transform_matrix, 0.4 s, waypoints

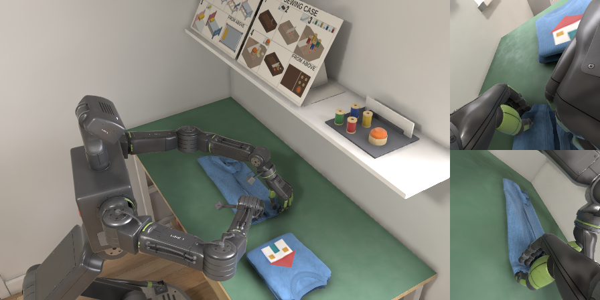R 488 -85 18, 5 9 -99, 44 89 10, 18, tips 14 24 125, 21 56 126, 4 58 125, -12 56 122, -27 57 109. L 612 -70 16, -6 8 -99, -63 77 10, 8, tips 15 -32 125, 21 -56 126, 4 -54 126, -12 -56 122, -28 -58 110. Base. Camera 74 -1245 1239, 23 78 -59, 95 -32 -6
right matrix: -0.898 0.436 0.053 0.488 0.439 0.894 0.086 -0.085 -0.010 0.100 -0.995 0.018; gripper: 0.018; thumb: 0.014 0.024 0.125; index: 0.021 0.056 0.126; middle: 0.004 0.058 0.125; ring: -0.012 0.056 0.122; little: -0.027 0.057 0.109
left matrix: -0.772 -0.632 -0.061 0.612 -0.635 0.768 0.080 -0.070 -0.004 0.101 -0.995 0.016; gripper: 0.008; thumb: 0.015 -0.032 0.125; index: 0.021 -0.056 0.126; middle: 0.004 -0.054 0.126; ring: -0.012 -0.056 0.122; little: -0.028 -0.058 0.110
base: 0.000 0.000 0.000

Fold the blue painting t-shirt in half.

right matrix: -0.898 0.436 0.051 0.488 0.439 0.893 0.095 -0.083 -0.004 0.108 -0.994 0.013; gripper: 0.000; thumb: 0.015 0.037 0.125; index: 0.021 0.048 0.125; middle: 0.004 0.050 0.126; ring: -0.012 0.048 0.122; little: -0.028 0.049 0.109
left matrix: -0.773 -0.632 -0.061 0.613 -0.635 0.768 0.080 -0.068 -0.004 0.101 -0.995 0.014; gripper: 0.000; thumb: 0.015 -0.036 0.124; index: 0.021 -0.049 0.125; middle: 0.004 -0.047 0.125; ring: -0.012 -0.047 0.122; little: -0.027 -0.048 0.110
